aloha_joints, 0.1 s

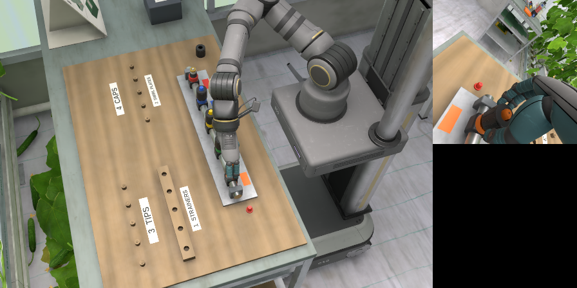R joints 62 67 99 122 -55 50 -19, 395 166 96, 0 -1 -100, 25 97 -1, 35, tips 13 15 105, 20 63 105, 5 63 105. Torso joints 511. Base. Camera 626 767 1135, -17 -54 -82, -95 30 0
[1.082, 1.167, 1.721, 2.132, -0.958, 0.866, -0.337, 0.43, 0.013, 0.015, 0.105, 0.020, 0.063, 0.105, 0.005, 0.063, 0.105, 0.511, 0.000, 0.000, 0.000]

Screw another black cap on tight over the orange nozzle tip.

[0.838, 1.399, 1.731, 1.826, -0.830, 1.325, -1.025, 0.44, 0.013, 0.016, 0.105, 0.020, 0.063, 0.105, 0.005, 0.063, 0.105, 0.511, 0.000, 0.000, 0.000]
